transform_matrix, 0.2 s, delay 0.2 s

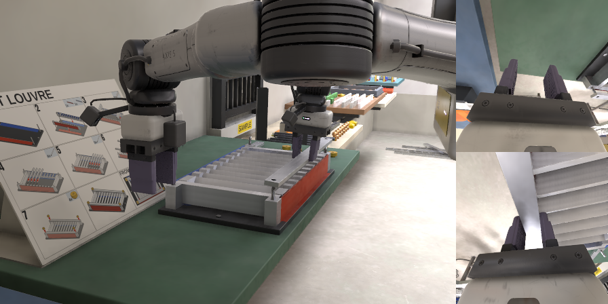R 358 -115 105, 7 0 -100, 99 -11 7, 28. L 520 341 151, 0 0 -100, -11 -99 0, 48. Base. Camera 199 1008 365, 29 -93 -23, -95 -30 2
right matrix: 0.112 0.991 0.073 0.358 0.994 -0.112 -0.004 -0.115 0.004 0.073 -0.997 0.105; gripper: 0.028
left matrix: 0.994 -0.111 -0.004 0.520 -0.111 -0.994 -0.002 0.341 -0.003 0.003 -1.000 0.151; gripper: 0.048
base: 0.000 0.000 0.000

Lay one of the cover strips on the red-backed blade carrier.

right matrix: 0.112 0.993 0.025 0.358 0.994 -0.112 0.001 -0.115 0.004 0.025 -1.000 0.078; gripper: 0.020
